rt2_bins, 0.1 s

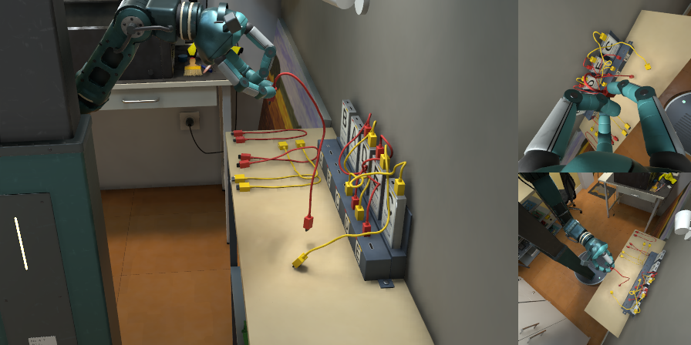R -60 -414 309, -19 -70 -69, 5 69 -72, 12, tips 0 15 120, 12 7 150, -12 7 150. Base. Camera -1047 -286 688, 87 -9 -48, -11 -99 0

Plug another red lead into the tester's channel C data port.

0 128 128 134 114 126 126 255 128 128 128 128 128 128 128 128 128 128 128 128
